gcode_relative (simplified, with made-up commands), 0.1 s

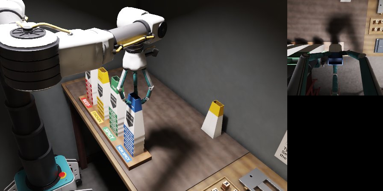R 350 -427 1085, 6 1 -100, -51 -86 -4, 34, tips 0 -23 199, 19 10 199, -23 13 200. Base. Camera -37 -1039 1616, 46 67 -58, 84 -55 3

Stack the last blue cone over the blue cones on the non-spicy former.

G91 G1 X0.0 Y0.3 Z0.0 A0.0 B0.0 C0.0 S36.0
M100 (index) 1.2 0.6 -0.2
